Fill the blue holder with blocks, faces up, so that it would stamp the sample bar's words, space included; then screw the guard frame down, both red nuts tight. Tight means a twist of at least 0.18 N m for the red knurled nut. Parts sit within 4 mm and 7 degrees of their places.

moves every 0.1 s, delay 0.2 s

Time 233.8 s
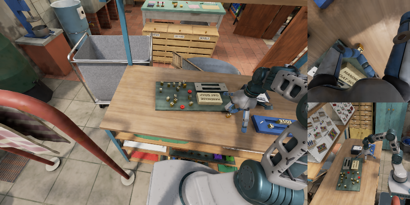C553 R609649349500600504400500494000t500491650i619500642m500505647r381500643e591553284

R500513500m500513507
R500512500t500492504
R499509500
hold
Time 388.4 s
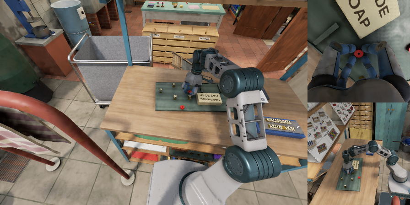C553 R560658397500600500402500482027t500477658i523500658m500523657r477500658e570574328

Rt500502499i497500499m500498499r503500499
Rt500504497i493500496m500493496r507500496
Rt500505496i491500495m500492495r509500495
R500496500t500505497i492500496m500492496r508500496
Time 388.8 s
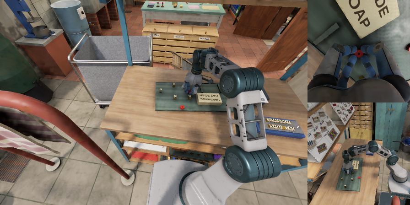C553 R560658397500600500402500482022t500480659i520500659m500521658r480500659e570574328

R500485500m500493497
R500472500
R501461499e502492492
R506461495e504490491
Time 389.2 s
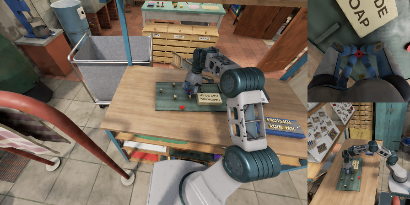C553 R560655397500600500402500482021t500481657i520500657m500520657r480500657e570573327

R515471489e509490486
R527484481e515488480
R540494472500501500500e521486472
R548499466e525488466
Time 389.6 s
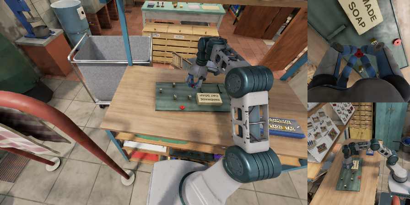C553 R563641395500600500402500482021t500481657i520500657m500520657r480500657e572569323

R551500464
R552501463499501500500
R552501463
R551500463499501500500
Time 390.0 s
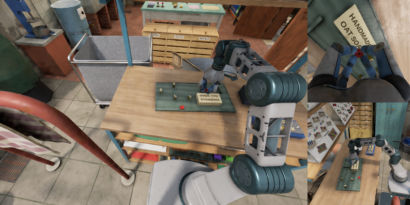C553 R582639381500600501402500483021t500481657i520500657m500520657r480500657e582564310

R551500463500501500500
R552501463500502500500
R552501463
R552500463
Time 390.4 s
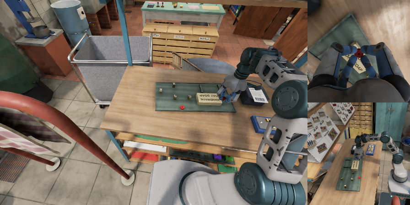C553 R604640365500600500401500484021t500481657i520500657m500520657r480500657e591560296

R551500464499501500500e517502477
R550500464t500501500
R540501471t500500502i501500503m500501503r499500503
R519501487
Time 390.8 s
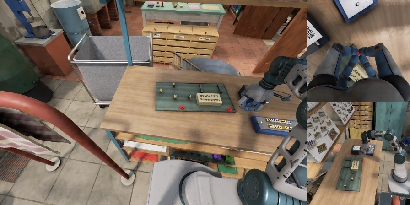C553 R626640349499600500401500486010t500485655i513500654m500514654r487500654e599559285

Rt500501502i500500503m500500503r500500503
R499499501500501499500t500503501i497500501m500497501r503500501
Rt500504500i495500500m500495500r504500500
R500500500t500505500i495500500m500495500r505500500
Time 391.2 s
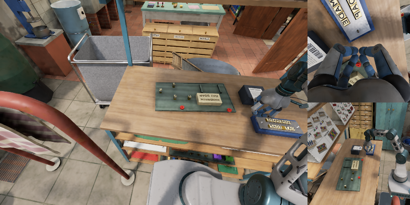C553 R636640342499600500401499486011t500485657i514500657m500515657r486500657e602559281

Rt500501500i499500500m500499500r501500500
R493499505500506500500t500486499i515500499m500514499r485500499
R484498511500515500500r485500499
R475498519500528500500
